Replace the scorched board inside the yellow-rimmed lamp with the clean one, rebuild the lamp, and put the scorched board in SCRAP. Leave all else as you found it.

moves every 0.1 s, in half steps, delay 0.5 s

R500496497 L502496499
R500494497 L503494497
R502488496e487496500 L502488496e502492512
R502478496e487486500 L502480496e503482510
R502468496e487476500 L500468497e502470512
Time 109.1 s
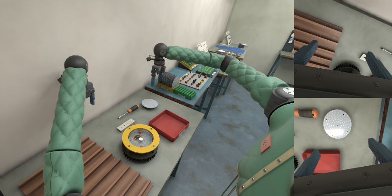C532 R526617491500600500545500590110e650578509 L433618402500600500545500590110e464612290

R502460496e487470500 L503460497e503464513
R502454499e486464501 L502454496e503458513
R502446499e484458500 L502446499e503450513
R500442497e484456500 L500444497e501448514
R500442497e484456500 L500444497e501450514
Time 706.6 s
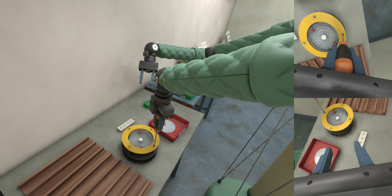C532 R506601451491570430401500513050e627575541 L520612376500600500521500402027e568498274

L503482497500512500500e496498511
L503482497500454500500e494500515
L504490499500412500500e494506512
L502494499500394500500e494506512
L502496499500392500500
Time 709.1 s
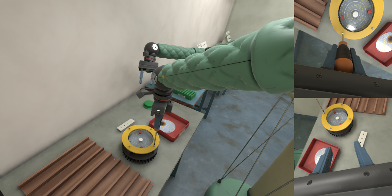C532 R506601451491570430401500514050e628574541 L520610377500600500512500599027e568492276

L502496496501434502500
Le494508512
L502496496500496500500
hold
hold
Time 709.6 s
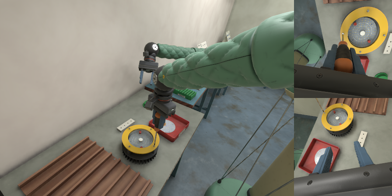C532 R506601451491570430401500513050e628574541 L520610377500600500424500565027e568490277

L503506500500504500500
L503514500500510500500
L503512500500520500500
L502504499500536500500
L503500497501564502500e495520507
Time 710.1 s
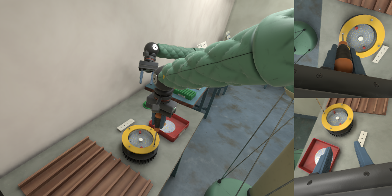C532 R506601451491570430401500514050e628574541 L520610376500600500417500556027e568489277

L503500497501592502500
L503500497500604500500e495524507
L502500499500604500500e495520509
L502500499502604499500
L503500497500606500500e495524507
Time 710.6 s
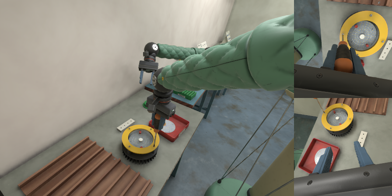C532 R506601451491570430401500513050e628574541 L520612377500600500430501572027e567491278

L504500499500606500500e495520509
L504500499500608500500e495520509
L503500497500606500500e495522509
L505500496502606499500e497518505
L505500496502606499500
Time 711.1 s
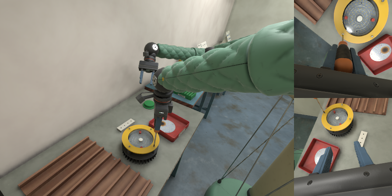C532 R506601451491570430401500514050e628574541 L520612377500600500525500597027e567494276

L503500497500606500500e495520509
L503500497500606500500
L504500499500604500500e495518509
L503500497500604500500
L503500497500606500500e494514512
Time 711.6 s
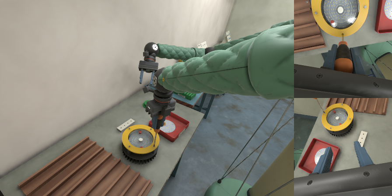C532 R506601451491570430401500514050e628574541 L520612377500600500594500535027e568495275

L503500497500606500500
L503500497500606500500e494516512
L503500497500604500500
L502500496500606500500e495518509
L502500496500608500500e495516509
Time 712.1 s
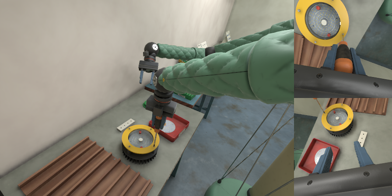C532 R506601451491570430401500514050e628574541 L520612377500600500582500443027e568497275

L502500496500608500500e494514512
L503500497500604500500
L503498497500600500500e494516512
L502490496500560500500
L503482497500510500500
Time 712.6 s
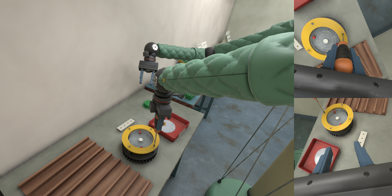C532 R506601451491570430401500514050e628574541 L520612376500600500500500400027e568498274

L503482497500454500500
L504490499500414500500e494506512
L503496497500394500500e494504512
L502496499500392500500
L502496499500390500500e494504515
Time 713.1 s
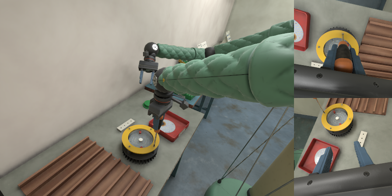C532 R506601451491570430401501514050e628574541 L520611376500600500442500419027e568497274

L502496499500390500500
L502496499498392501500e492506519
L504498499498392501500
L504496499500390500500e493508516
L503498497500390500500
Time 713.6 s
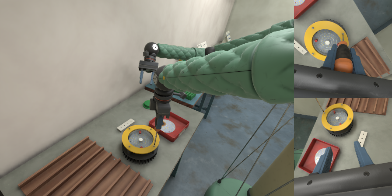C532 R506601451491570430401500514050e628574541 L520610376501600500527500404027e568496274

L502496499500390500500e493506516
L502498499500392500500e492504519
L500496500501392502500
L502498499501390502500e494508512
L500496497500390500500
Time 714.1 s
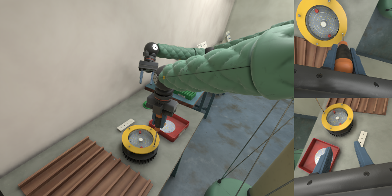C532 R506601451491570430401500514050e628574541 L520610377500600500595499469027e568495275

L500496497500390500500e492504519
L503498497500392500500
L503494497500392500500e494502515
L502496496500390500500
L500496497500392500500e494502515
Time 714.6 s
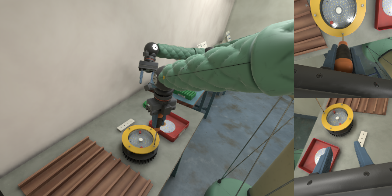C532 R506601451491570430401500514050e628574541 L520610377500600500578500563027e568493276

L503498497500392500500
L502496499500392500500e494500518
L502498496500390500500
L502496496500398500500e494498518
L503494497500436500500
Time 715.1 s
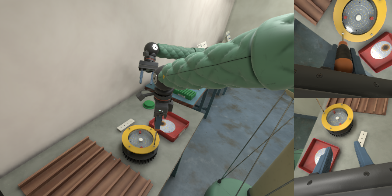C532 R506601451491570430401500514050e628574541 L520610377500600500491500600027e567491277

L502494499500474503500
L503498497
L503498497500500500500
hold
hold
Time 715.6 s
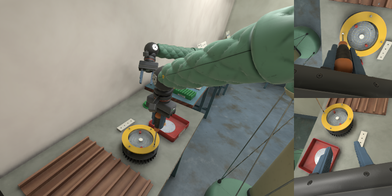C532 R506601451491570430401500514050e628574541 L520610376500600500418500558027e567487279

L503506497500504500500
L504516499500510500500
L504514499500522500500
L503502497500536500500
L503500497500564500500e495526504
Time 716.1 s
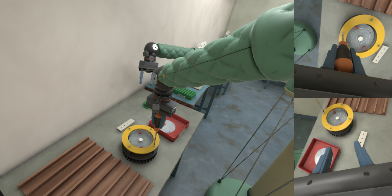C532 R506601451491570430401500514050e628574541 L520610376500600500417500556027e567487279

L503500497502590499500e495522507
L502500499502606499500
L502500499500606500500e495524507
L503500497500608500500
L503500497500608500500e495524507
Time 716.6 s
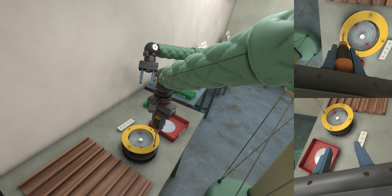C532 R506601451491570430401500514050e628574541 L520612377500600500436500577027e567490279

L503500497502606499500
L503500497502606499500e495522507
L503500497502606499500
L504500499500608500500e495520509
L504500499500606500500
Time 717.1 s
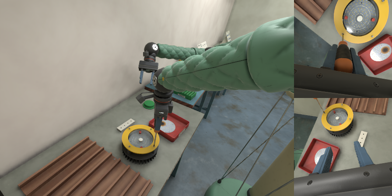C532 R506601451491570430401500514050e628574541 L520612377500600500526500597027e567492277

L503500497502608499500e495520509
L503500497502606499500
L505500496502606499500e495520509
L505500496500606500500
L505500496502608499500e495520509
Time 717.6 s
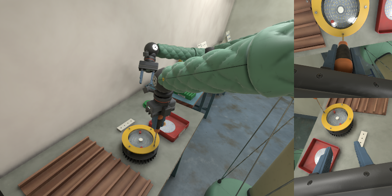C532 R506601451491570430401500513050e628574541 L520612377500600499594500535027e567494276

L503500497502606499500
L503500497500608500500e495520509
L503500497500606500500
L503500497500604500500e495520509
L503500497500604500500e495518509
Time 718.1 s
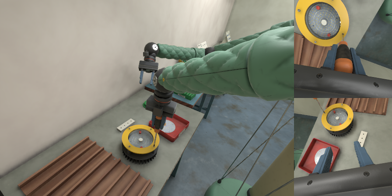C532 R506601451491570430401500514050e628574541 L520612377500600500582500443027e568496275

L503500497500608500500e494512512
L502500496502608499500
L502500496502598499500e496516508
L502492496500560500500
L503482497500510500500
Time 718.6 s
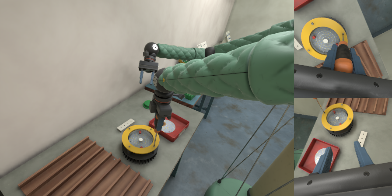C532 R506601451491570430401500514050e628574541 L520613377500600500511500401027e568497275

L503482497500454500500
L504488499500414500500e494506512
L504496499500396500500e493506516
L502496499500392500500
L503498497500392500500e493508516
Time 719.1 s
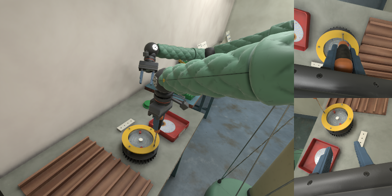C532 R506601451491570430401500514050e627575541 L520611376500600500442500419027e568496274

L503498497500390500500
L502496499500390500500e493508516
L502498499500390500500e493510516
L502496499500392500500e492504519
L503496500500392500500
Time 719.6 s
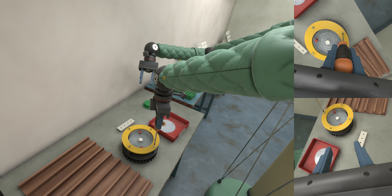C532 R506601451491570430401500514050e628574541 L520611376500600500526500403027e568495274

L502496499500392500500e492506519
L502496499500390500500
L502496499500388500500e494502515
L502496496500388500500
L500496497500390500500e494502515
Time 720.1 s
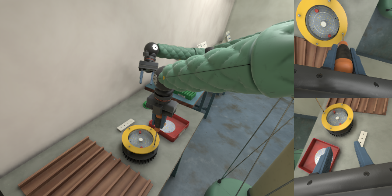C532 R506601451491570430401500514050e628574541 L520611377500600500595500468027e568494275

L502498496500392500500
L502496499500390500500e492504519
L503496497500392500500
L502496499500392500500e494502515
L502498496500392500500
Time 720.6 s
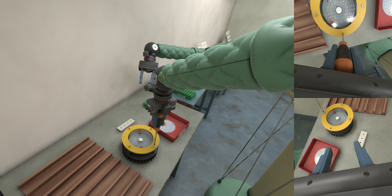C532 R506601451491570430401500514050e628574541 L520611377500600500578500562027e568492276

L502496496498392501500e494502515
L502496496498390501500e494498518
L502496499500392500500
L502496499501398502500e494504515
L503498497501434502500
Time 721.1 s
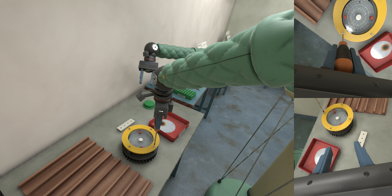C532 R506601451491570430401500514050e628574541 L520611377500600500491500600027e567489278

hold
L503498497500496500500
L503496497
hold
L503498497
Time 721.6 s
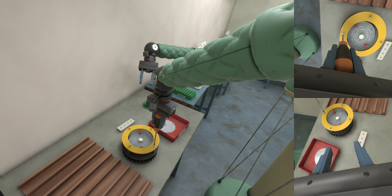C532 R506601451491570430401500514050e628574541 L520610376500600500418500558027e567486279

L504506499500504500500
L504514499500510500500e492542506
L503510497500520500500e495558494
L502504496500536500500e496548495
L502500496502564499500
L503500497502590499500e495526507
L503500497500602500500
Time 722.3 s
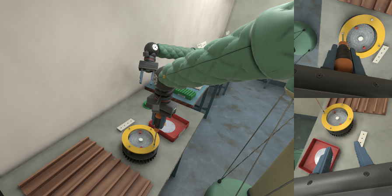C532 R506601451491570430401500514050e628574541 L520611376500600500418500557027e567487279

L503500500500606500500e495518509
L502500499500608500500
L503500497500606500500e495520509
L503500497502604499500
L503500497500606500500e495520509
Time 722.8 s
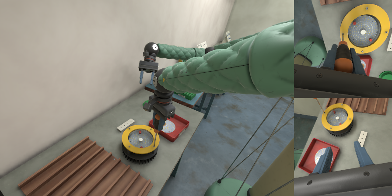C532 R506601451491570430401500513050e628574541 L520613376500600500459500591027e567494276

L503500497500608500500e494514512
L503500497500606500500
L503500497500608500500e495522509
L503500497500608500500e495520509
L503500497500608500500e494514512
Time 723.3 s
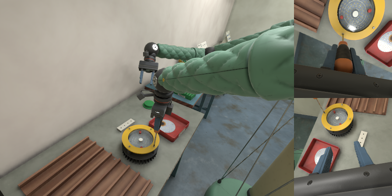C532 R506601451491570430401500514050e628574541 L520613377500600500551500586027e568496275

L503500497500608500500
L503500497500606500500e495520509
L503500497500604500500e495516509
L503500497500606500500
L503500497500606500500e494516512
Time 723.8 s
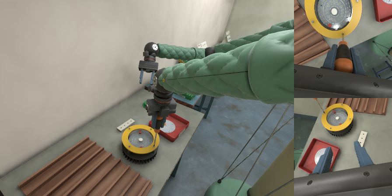C532 R506601451491570430401500514050e628574541 L520613377500600500600500507027e568497275

L503500497500606500500
L503500497500606500500e494514512
L502500496500608500500
L502502496500606500500e495520509
L502500496500606500500e494516512
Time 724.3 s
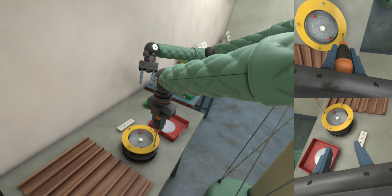C532 R506601451491570430401500514050e628574541 L520613377500600500563500422027e568498274

L503500497500598500500
L503492497500562500500
L503482497500510500500
L503482497500454500500e494500512
L503490497500414500500e494500512
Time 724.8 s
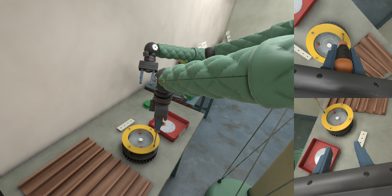C532 R506601451491570430401500514050e628574541 L520613376500600500473500404027e568498274

L503496497500394500500e493506516
L503498497500390500500
L502496499500390500500e494506515
L502496499500390500500
L502496499500392500500e494506512
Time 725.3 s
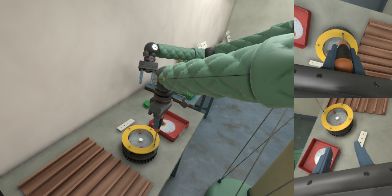C532 R506601451491570430401500514050e628574541 L520611376500600500459500409027e568497273

L502496499500392500500
L502496499500392500500e493508516
L503498497500392500500e494504515
L502494499500392500500
L503496497500390500500e494504515
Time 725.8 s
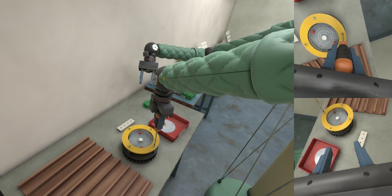C532 R506601451491570430401501513050e628574541 L520611376500600500554500416027e568496274

L503498497500390500500
L502498499500390500500e493508516
L502496499500392500500
L502496499500390500500e492504519
L503498497500390500500
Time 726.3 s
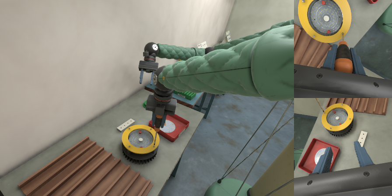C532 R506601451491570430401500513050e628574541 L520611377500600500599500488027e568495274

L502496499500390500500e494504515
L502496496500390500500
L503496497500392500500e492504519
L503496497500392500500
L502496499500390500500e492502519
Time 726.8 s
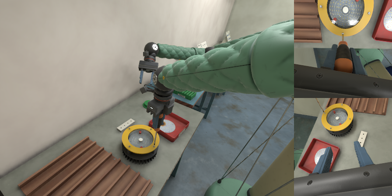C532 R506601451491570430401500513050e628574541 L520611377500600500557499582027e568493276

L502498496500392500500
L502496496500398500500e492504519
L505498496500434500500
L503496497498476501500
hold
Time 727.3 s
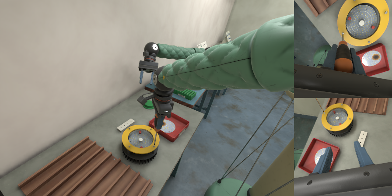C532 R506601451491570430401500514050e628574541 L520611377500600500462500593027e568491277

hold
L502500499
L500506500
L500508500501504502500
L502508499501508502500
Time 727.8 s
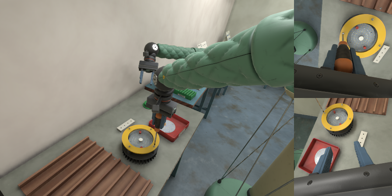C532 R506601451491570430401500514050e628574541 L520611376500600500417500556027e567489278

L503504497500520500500
L502502499500536500500
L502500499501564502500e495522507
L503500497501590502500
L503500497503604500500e497518505
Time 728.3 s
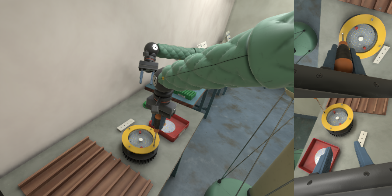C532 R506601451491570430401500514050e628574541 L520612377500600500419500558027e567491278

L503500497503608500500
L503500497500608500500e495524507
L503500497500606500500e495524507
L503500497500606500500e495520509
L503500497500606500500
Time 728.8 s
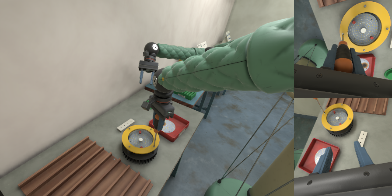C532 R506601451491570430401500514050e628574541 L520613377500600500468500595027e567492277

L503500497500606500500e495520509
L503500497502604499500
L505500496502604499500e495518509
L505500496501604502500
L503500497500606500500e495520509
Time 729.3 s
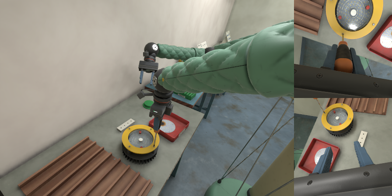C532 R506601451491570430401500514050e628574541 L520613377500600499560500580027e567495276

L503500497500606500500e495518509
L503500497500606500500
L503500497500608500500e494516512
L503500497500606500500
L503500497500606500500e494516512
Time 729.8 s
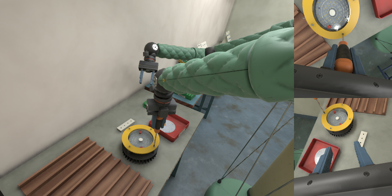C532 R506601451491570430401500514050e628574541 L520613376500600500600500497027e568496275

L503500497500606500500
L503500497500608500500e495518509
L503500497500606500500
L503500497500606500500e494514512
L502500499500606500500
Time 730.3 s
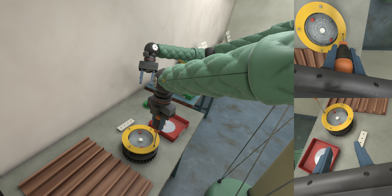C532 R506601451491570430401500514050e627574541 L520613376500600500555500417027e568497275

L502498499500600500500e494512512
L502490496500560500500
L503482497500512500500
L503484497500454500500
L502490499500414500500e494508512
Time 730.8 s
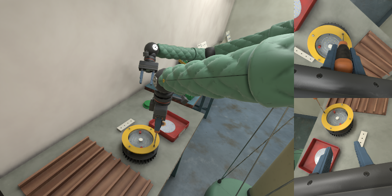C532 R506601451491570430401500513050e627575541 L520613376500600500463500407027e568498274

L503494497500396500500e494504515
L502496499500392500500
L502496499500390500500e494510512
L502496499500390500500e494504512
L503496497500388500500
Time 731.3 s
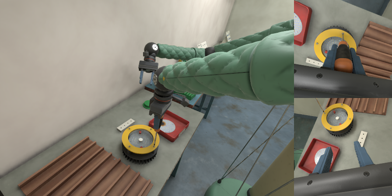C532 R506601451491570430401500514050e628574541 L520611376500600500468500405027e568497274

L505498496500392500500e494508512
L503496497498392501500
L502496499498392501500e492504519
L503498500500390500500e492506519
L502496499500392500500
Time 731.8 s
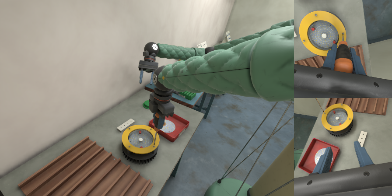C532 R506601451491570430401500514050e628574541 L520611377501600500562500421027e568496274

L502496499500392500500e494504515
L503498497500390500500
L502496499501390502500e494506512
L503496497500392500500e494504512
L503496497500392500500
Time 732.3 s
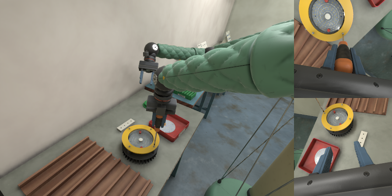C532 R506601451491570430401500514050e628574541 L520611377500600500600500508027e568494275

L503498497500390500500e494506515
L500496497500390500500
L502496499500390500500e494502515
L503498497500390500500
L502496499500392500500e492500522
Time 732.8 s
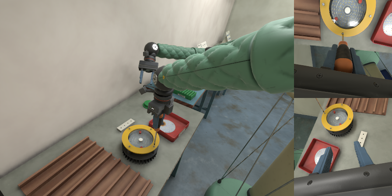C532 R506601451491570430401500514050e628574541 L520611377500600500549500587027e568492276

L502498496500390500500
L500496497498398501500
L503496497500434500500e494504515
L503496497501476502500
hold
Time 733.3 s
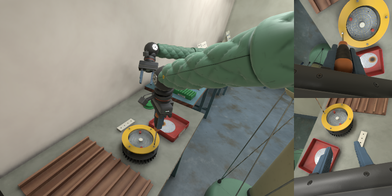C532 R506601451491570430401500514050e628574541 L520611377501600500453500589027e567490278

L503498497500500500500
hold
L503506497500504500500
L503514497500510500500
L503512497500520500500
